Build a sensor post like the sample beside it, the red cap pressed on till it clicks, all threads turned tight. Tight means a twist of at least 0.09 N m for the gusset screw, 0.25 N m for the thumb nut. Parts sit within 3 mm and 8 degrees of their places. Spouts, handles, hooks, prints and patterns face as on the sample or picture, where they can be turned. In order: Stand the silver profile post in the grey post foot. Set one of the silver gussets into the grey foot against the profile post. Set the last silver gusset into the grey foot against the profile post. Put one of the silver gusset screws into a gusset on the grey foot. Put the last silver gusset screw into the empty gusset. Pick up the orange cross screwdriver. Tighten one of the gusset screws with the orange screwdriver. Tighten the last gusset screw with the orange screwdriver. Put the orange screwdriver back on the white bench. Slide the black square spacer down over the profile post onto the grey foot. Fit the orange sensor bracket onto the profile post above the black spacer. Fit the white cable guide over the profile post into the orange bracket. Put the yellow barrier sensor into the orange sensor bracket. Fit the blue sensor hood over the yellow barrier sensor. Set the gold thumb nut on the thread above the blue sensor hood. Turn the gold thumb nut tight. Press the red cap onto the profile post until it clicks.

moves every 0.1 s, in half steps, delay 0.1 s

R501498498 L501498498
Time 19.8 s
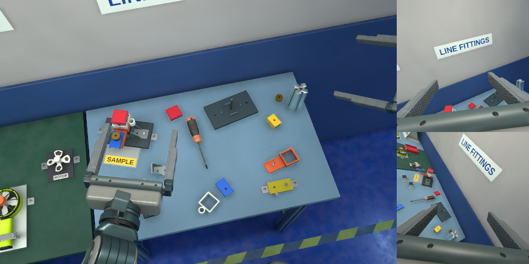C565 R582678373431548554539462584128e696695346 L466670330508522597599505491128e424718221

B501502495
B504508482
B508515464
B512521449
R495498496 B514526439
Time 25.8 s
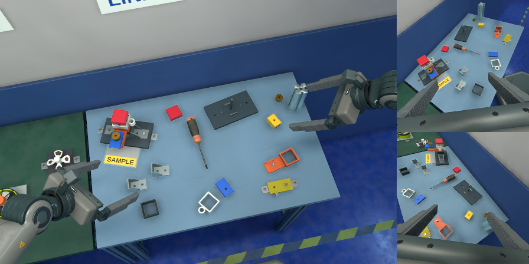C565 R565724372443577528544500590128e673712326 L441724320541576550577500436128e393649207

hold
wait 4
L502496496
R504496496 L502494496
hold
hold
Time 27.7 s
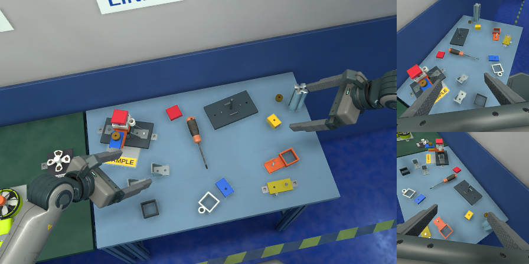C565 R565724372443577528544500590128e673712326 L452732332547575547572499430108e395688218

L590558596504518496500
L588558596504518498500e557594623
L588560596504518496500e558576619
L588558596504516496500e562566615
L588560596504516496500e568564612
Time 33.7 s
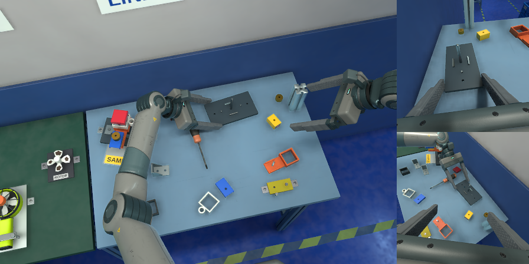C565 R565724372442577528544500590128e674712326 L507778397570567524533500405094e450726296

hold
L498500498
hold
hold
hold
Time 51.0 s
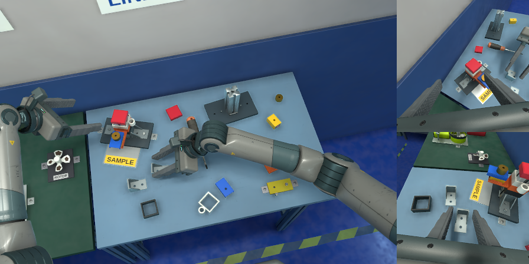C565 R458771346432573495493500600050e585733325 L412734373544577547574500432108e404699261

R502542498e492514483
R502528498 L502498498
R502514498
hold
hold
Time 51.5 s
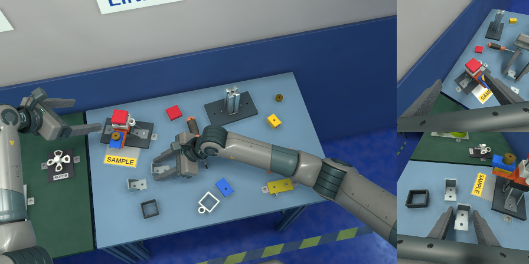C565 R459778346432573495492500600050e585736323 L412734373544577547574500432108e404699261

R502498498
hold
R502498498500500500476
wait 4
R502498498500500500492
hold
hold
R502484498
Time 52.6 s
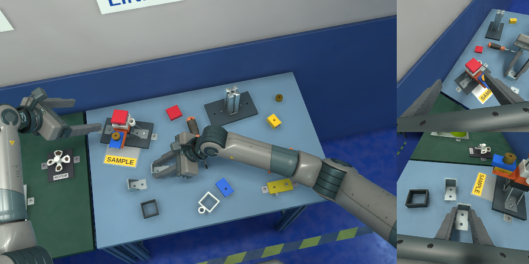C565 R459778346432573495492500600033e585736323 L412734373544577547574500432108e404699261

R504468500
R515442510
R532426524500498500500
R556420544500494502500
R578424561500492502500
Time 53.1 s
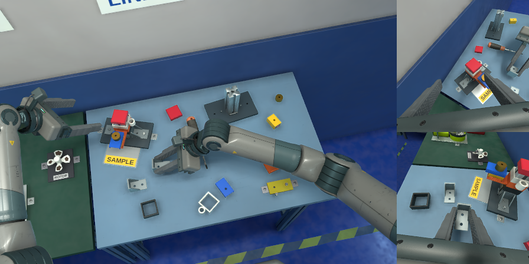C565 R461770348432573495492500600033e587734325 L411734373544577547574500432108e404699261

R593428574500490500500
R598430579500488500500
R600432581500488500500
R602432579500488500500e560456543
R602432579500490500500
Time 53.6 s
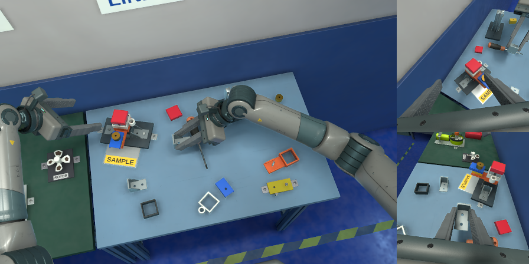C565 R479756363433573490485500599033e600726336 L412734374544577547574500432108e404699261

R602432581500490500500
R602432581500490500500
R602432581500490500500
R602434581500490500500
R600436579500490500500
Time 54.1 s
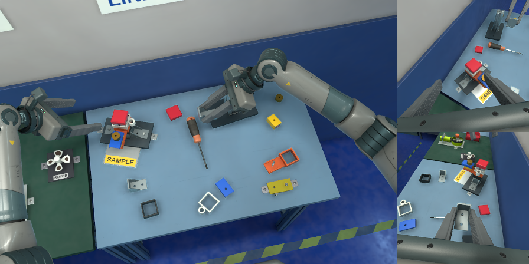C565 R499743379433573486478500598033e612716343 L412734373544577547574500432108e404699261

R598442577500490500500
R595450575500490500500
R593466572500490500500
R587482570500490500500
R578508561500492500500
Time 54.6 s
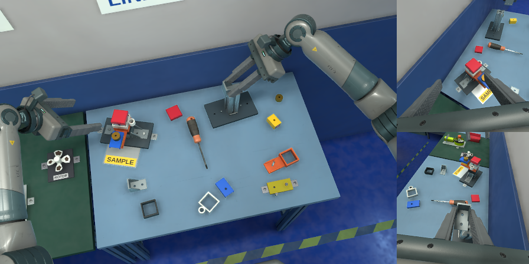C565 R517734395435573480471500596033e620706349 L412734373544577547574500432108e404699261

R565528551500494500500
R548548535
R534558524502498500500
R521562512
R512564505
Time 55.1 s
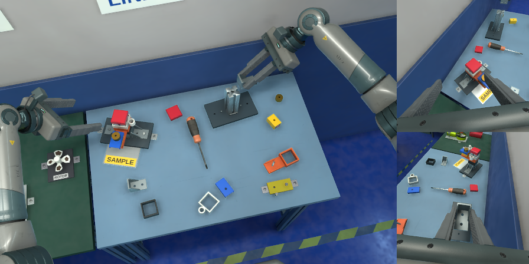C565 R528741404435573478468500595033e621703350 L412734373544577547574500432108e404699261

R506564501
R504564498
R502564498e473526491
R502564498
R502564498
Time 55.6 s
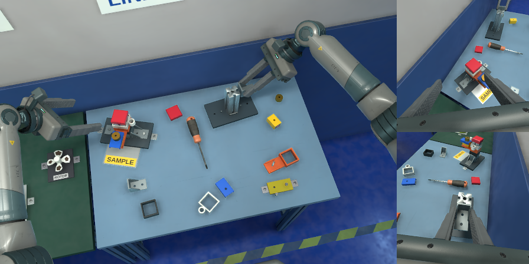C565 R529754405435573478468500595033e620708348 L412734373544577547574500432108e404699261

R502562498
R502562498
R502556498
R502542498
R502524498
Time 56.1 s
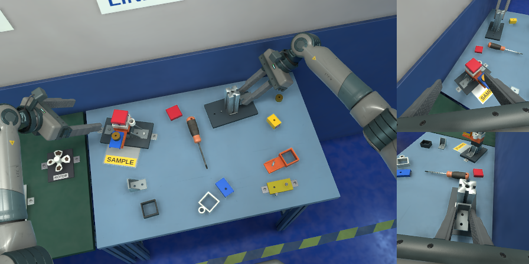C565 R529766405435573478468500595033e616712346 L412734373544577547574500432108e404699261

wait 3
R502498496
hold
hold
R502506496
R500516496
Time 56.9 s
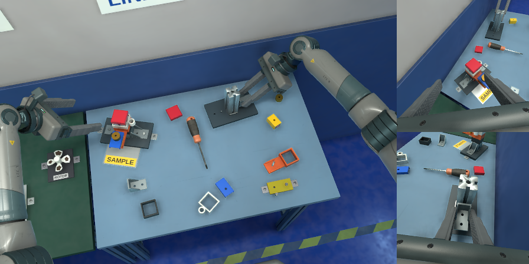C565 R529769405435573478468499595033e615713345 L412734373544577547574500432108e404699261

R498524496500498500500
R496524496
R498520496500500498500
R500516496
R502512496
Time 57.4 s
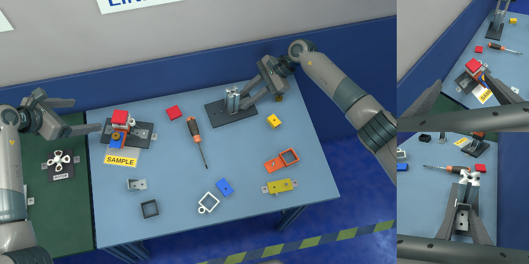C565 R528773404436573478467500594033e613714345 L412734373544577547574500432108e404699261

R502510498
R502506498
hold
hold
R502500496500500500510
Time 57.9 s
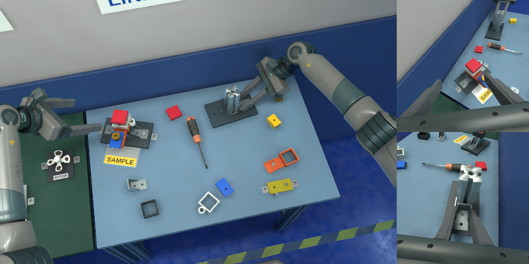C565 R528775404436573478468500595033e612714345 L412734373544577547574500432108e404699261

R502500496500500500509
hold
hold
hold
R502498498
hold
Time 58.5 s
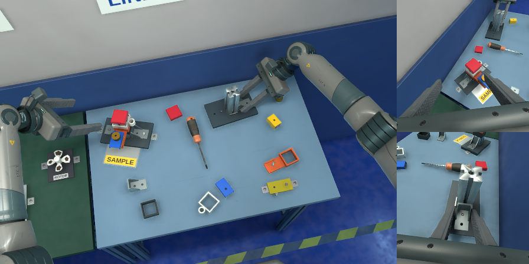C565 R528775404436573478468500595042e612714344 L412734373544577547574500432108e404699261

hold
hold
hold
R504478498500506500500 L507500495500492500460
R512456501500516498500 L511502491500484500460
R536430502500528498500 L516508484498472500460
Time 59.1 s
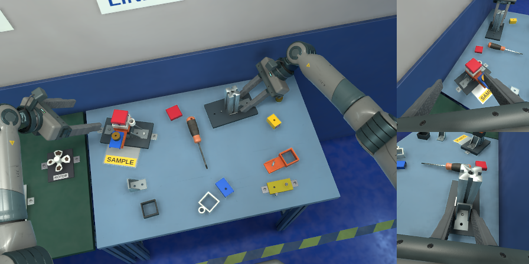C565 R528775404436574478468500595042e613714345 L412734373543577547574500433090e404699260

R564414503500540498500 L520510480498462498481
R586402501500546498500 L523512476498456498500
R598398503500550498500e636504472 L525514475496452498500
R604396503500552500500 L525516473496450498500
R606398503498552500500 L525516473496450496500
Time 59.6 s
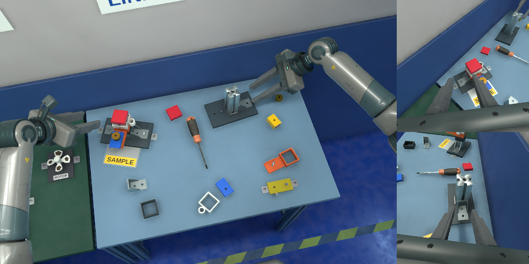C565 R540759406434575496493500600042e636716341 L415736370531577555588498453049e401700249

R606396503498552500500 L525516473496450496500
R606398503498550498500 L525516473496450496500
R594408502498544498500 L525518473496450498500
R576428502498536498500 L523516472496450498500e509524489
R548452501500524500500 L523516470496450498500
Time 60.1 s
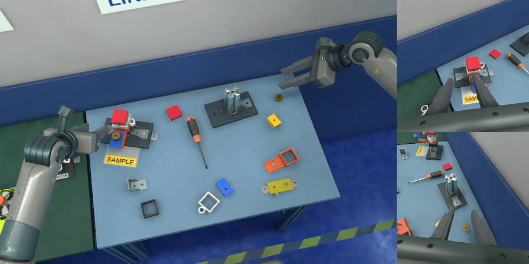C565 R560739407438576519528500596042e659712335 L419740365512579561599495486049e400701240

L523516470496448498500
R510490499500504500500 L523518470496448498500
R504496498 L523518470496448498500
L522516468496450498500
L524516466496450498500
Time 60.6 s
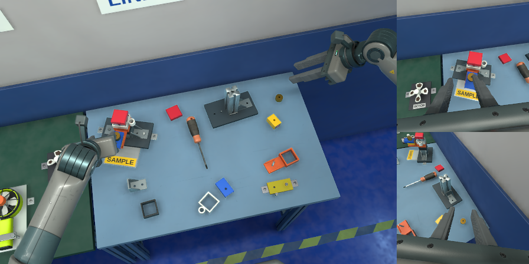C565 R566734407441576525538500592042e664709334 L424744359492580559597494521049e403707240

L522516466496450498500
L524518466496448498500
L524518466496448498500
L526518465496448498500
L524516464496450498500e529528547
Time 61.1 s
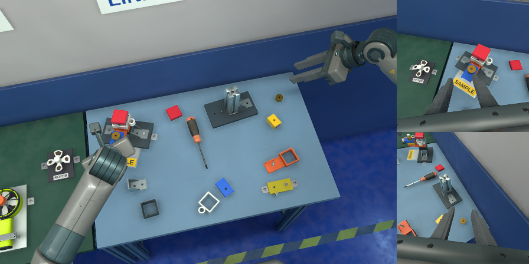C565 R566734407441577525538500592042e664709334 L428748353474582551584493554049e408716245

L526516465496450498500e519508550
L524516464496450500500e510490555
L526518463494450499500e508484557
L526518463494450497500e508480557
L526516463494448497500e508480557
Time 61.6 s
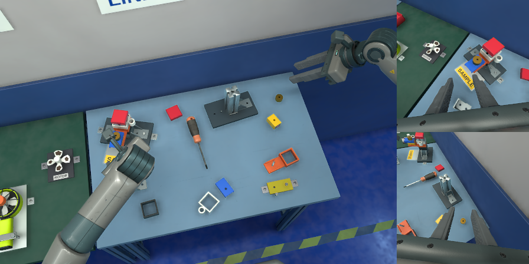C565 R566734407441577525538500592042e664709334 L433752346460584537561494579049e412718255

L526516463496448498500e512482558
L528518463496448498500e506466561
L526520463496450498500e497444564
L522520464494450497500e493428566
L518522468494450497500e497434562
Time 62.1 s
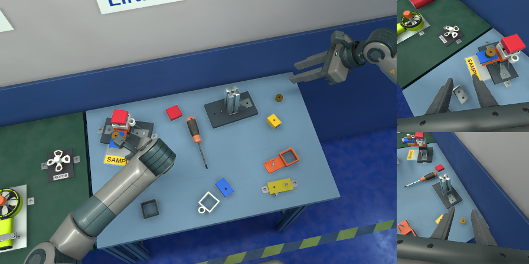C565 R566734407441577525538500592042e664709334 L439756339451585519529495595049e413712266

L513526471494448497500e504446557
L511532477496448498500e511466549
L508536483496450498500e516482542
L505534488496456498500e517496532
L503528492498464498500e516500524
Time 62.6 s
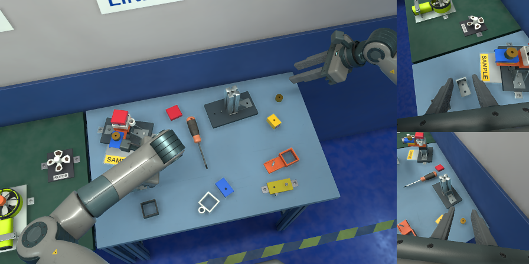C565 R566734407441577525538500592042e664709334 L441762334449586499495498600049e414702276

L503518494498476498500e510498517
Le505492513
hold
hold
hold
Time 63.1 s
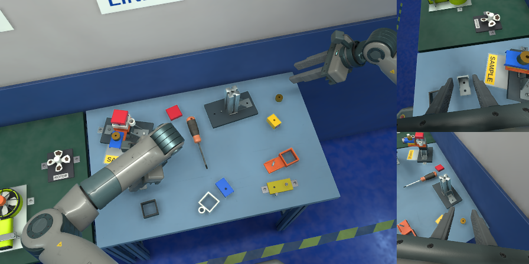C565 R566734407441577525538500592042e664709334 L442766333451587489478500598049e415701280

hold
hold
hold
R498498498 L498500498
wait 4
L500516498500502500500e500494504
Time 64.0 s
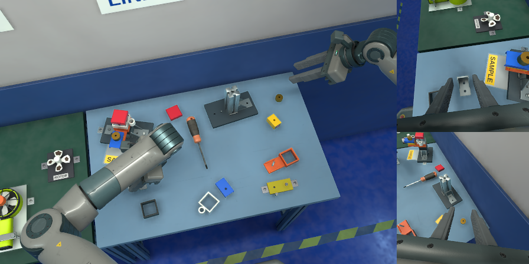C565 R566734407441577525538500592042e664709334 L441766333451587489478500598049e415701279

R500498498 L500534498e501492508
L500546498e501496506
L500548498
L500544498
R500498498 L500540498
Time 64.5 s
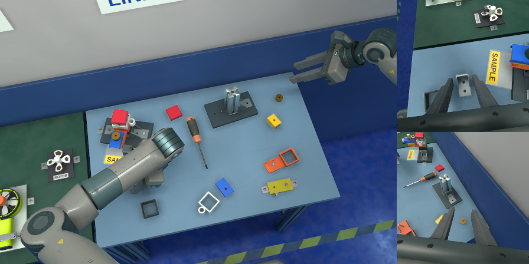C565 R566734407441577525538500592042e664709334 L441773333451587489479500598049e415701280

L500528498
hold
hold
hold
hold
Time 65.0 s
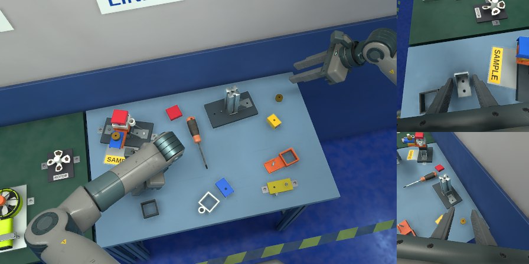C565 R566734407441577525538500592042e664709334 L441778333451587489479500598049e416703280

L500498498500500500476
hold
hold
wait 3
L500488498502508500500
L500476500502518500500
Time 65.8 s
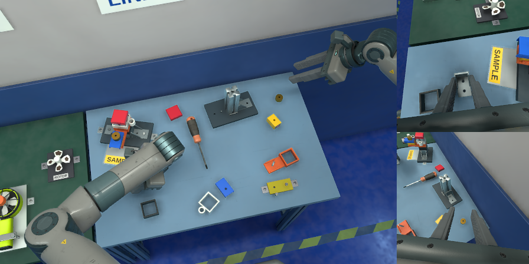C565 R566734407441577525538500592042e664709334 L441778333451587489479500598033e416703280

L500458502500530500500
L500444504500540500500
L501434506500546500500
L501430506500548500500
L505434507500550500500
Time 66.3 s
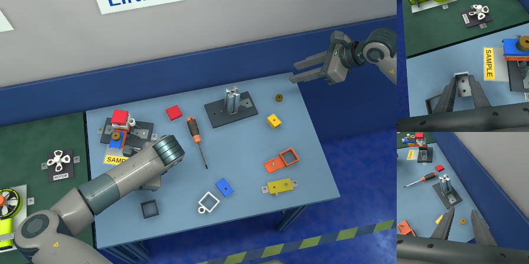C565 R566734407440577525538500592042e664709334 L441770334450587500499500600033e413698278

L507438511500550500500
L512446515500550500500e479458488
L518454522500550500500
L525464527500550500500
L529472529500550500500
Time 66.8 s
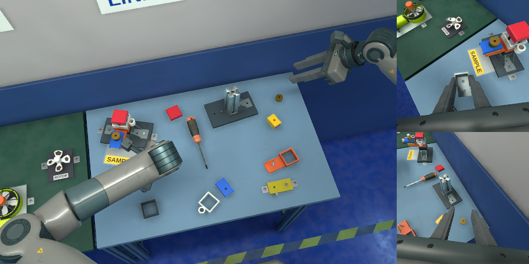C565 R566734407440577525538500592042e664709334 L443759337453587517533500594033e407690274

L533476534500550500500
L538482538500550500500
L542488541502550500500
L546494543502552500500
L547498545502552500500e503488510
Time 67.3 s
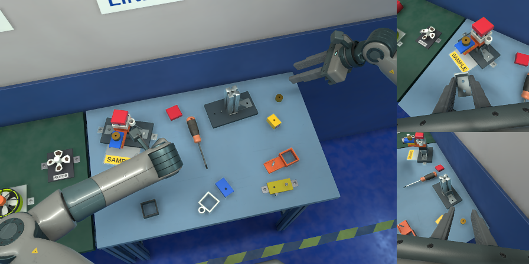C565 R566734407441577525538500592042e664709334 L449755344461587532563500577033e406686274

L551502548500552500500
L553504550500550500500
L555508550500550500500
L555508550502550500500
L555508550502550498500
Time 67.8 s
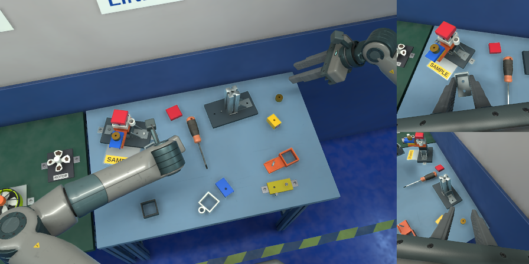C565 R566734407441577525538500592042e664709334 L459755354474587543586500551033e408685277

L557508548502552498500
L555508548500550500500e512492523
L557508548500552500500
L555508548500550500500
L557506548502550498500
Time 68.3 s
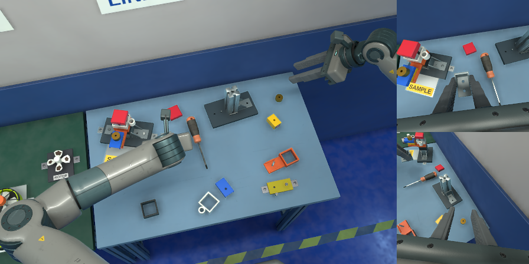C565 R566734407441577525538500592042e664709334 L470758364491587549598500518033e410684280

L555506546502550498500
L556508544502550500500
L555508546502552500500e524490537
L555508546502552500500e526488539
L555506546500550500500e530486543
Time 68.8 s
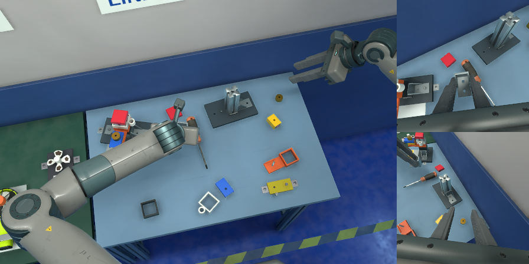C565 R566734407441577525538500592042e664709334 L481760374508586550599500483033e413683286

L556506544500550500500e532488544
L556506544500550500500e535490546
L556506544502550500500e539490548
L556508542502550500500
L554506542502550500500
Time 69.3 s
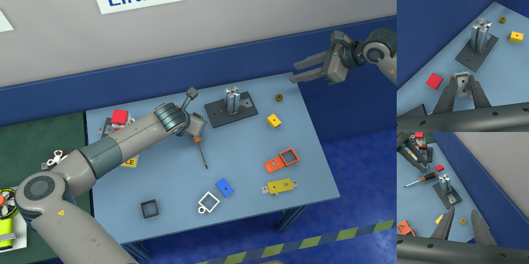C565 R566734407441577525538500592042e664709334 L492762383525587543587500450033e419680294

L554506542502550500500
L554506542500552498500
L554508540500552498500
L554508540502550500500
L552508538502550500500
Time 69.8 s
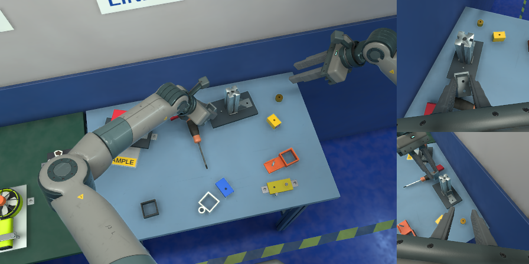C565 R566734407441577525538500592042e664709334 L503764392539587532564500423033e429682304

L543516531502550500500
L532524522502548500500
L521522510502534500500
L512514503502520500500
hold
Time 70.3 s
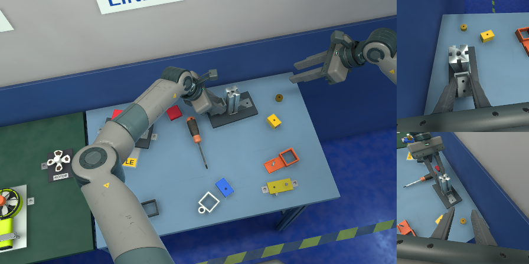C565 R566734407441577525538500592042e664709334 L511768398547586518536500407033e442688312

hold
hold
hold
L500508498
L502518500
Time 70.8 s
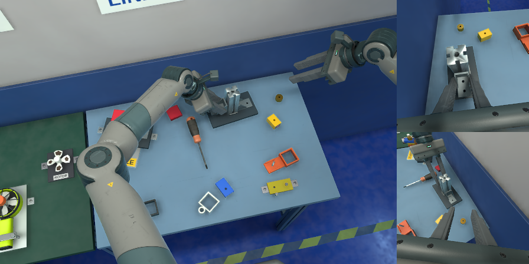C565 R566734407440577525538500592042e664709334 L512768399547586517533501406033e443689313

L504526500
L504528500500498502500
L502524498
L500518498
L500512498500500500500
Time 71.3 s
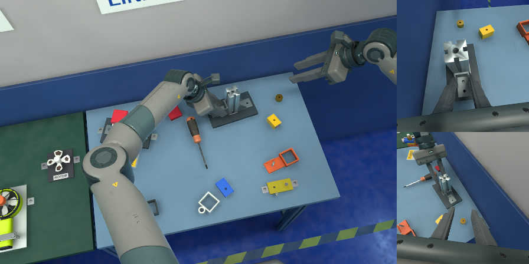C565 R566734407440577525538500592042e664709334 L513774399547587517533500406033e445691313

L500510498
hold
hold
hold
L500502498500500500510
hold
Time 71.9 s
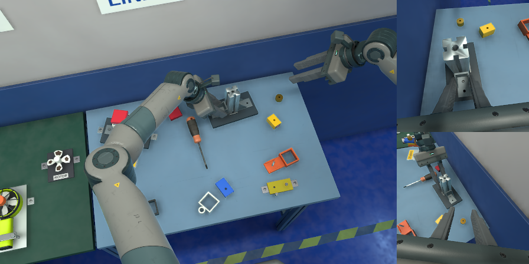C565 R566734407440576525538500592042e664709334 L513775399547587517533500406033e446692313

hold
hold
hold
hold
hold
L498478496
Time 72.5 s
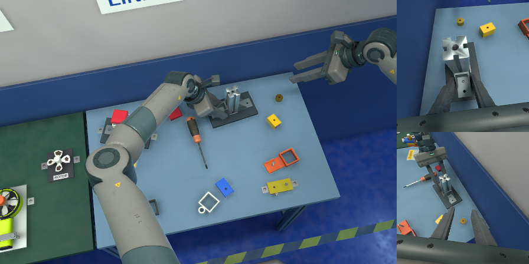C565 R566734407440576525538500592042e664709334 L513776399547587517533500406043e446693313

L500456496
L500424498
L500402496
L501386494
L503380486500502500500
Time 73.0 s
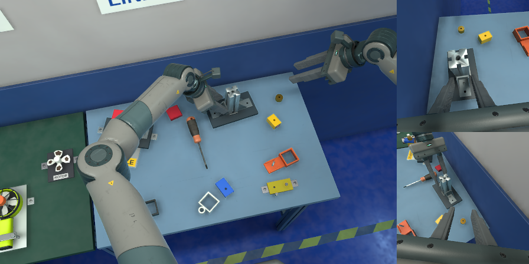C565 R566734407440576525538500592042e664709334 L513764399547587517533500406043e444688313

L518386466500508498500
L532402441500514496500
L550434411500520496500e469468485
L562466390499524494500e470484481
L568496377499526492500
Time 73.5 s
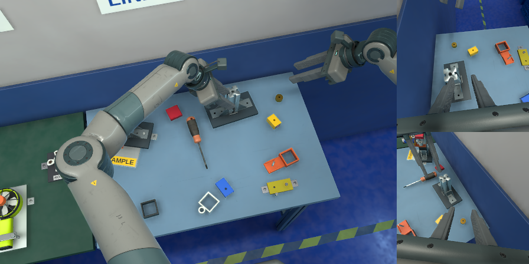C565 R566734407440576525538500592042e664709334 L518745390549586514526501404043e437677311

L572518371499528492500
L572530369499528492500
L574538369499528492500
L572540369499528492500
L572540369499528492500
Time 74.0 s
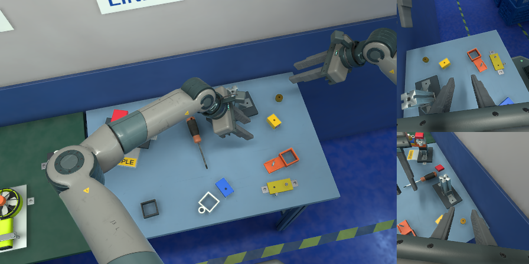C565 R566734407440576525538500592042e664710334 L533750365555583504508500400043e432679307

L573542367499530492500e507540495
L572540369499530492500
L572540369501528492500
L570542371501528492500
L563552384501524492500
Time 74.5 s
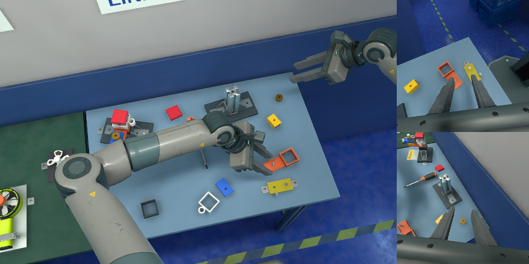C565 R566734407440576525538500592042e664709334 L547758339559581493489500401043e433687306

L550560405499520494500
L533560437
L518550466e516534498
L505534487e510518499
L500518496500502500500
